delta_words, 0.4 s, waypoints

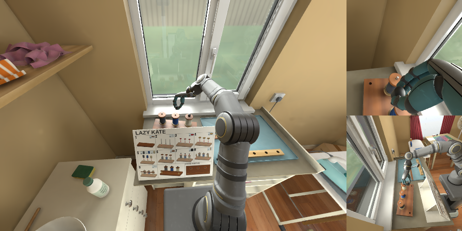R 24 447 538, -25 94 -25, -69 1 72, 13, tips 13 27 104, 18 53 105, 4 51 105. Base. Camera 717, 0 69 72, 100 0 0

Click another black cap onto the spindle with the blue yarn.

R left 7 down 51 away 66 cw 13 close 13t501516495i499492497m500493497 B500500500
